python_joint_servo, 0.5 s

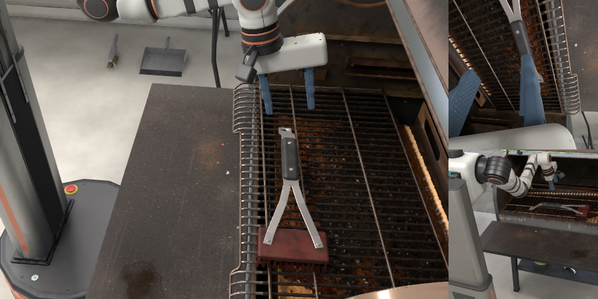R joints 39 -1 67 -8 -92 -90, 566 -243 291, 24 -12 -96, -97 -1 -24, 62. Torso joints 929. Camera 506 -912 805, -2 73 -69, 100 7 4
arm.servo_j([0.687, -0.018, 1.165, -0.138, -1.606, -1.578])
arm.gripper.move(0.062)
torso.move(0.929)

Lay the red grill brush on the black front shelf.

arm.servo_j([0.687, -0.016, 1.161, -0.137, -1.603, -1.578])
torso.move(0.881)
